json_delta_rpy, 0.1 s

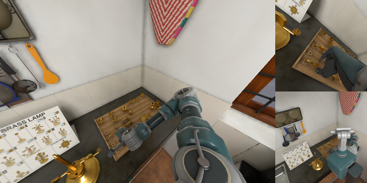R 385 -152 88, 0 1 -100, 100 -2 0, 17, tips 15 25 124, 15 70 126, 6 43 74, -10 41 66, -21 39 60. Base. Head -40 38. Camera 119 -60 701, 60 -51 -62, -64 -77 0

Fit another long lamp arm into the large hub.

{"arm": {"position": {"x": -0.6, "y": 0.1, "z": -6.7}, "grip": 0.15, "thumb": {"thumb_x": 0.0, "thumb_y": 2.8, "thumb_z": -0.4}, "index": {"index_x": 0.0, "index_y": -3.8, "index_z": 0.5}}}
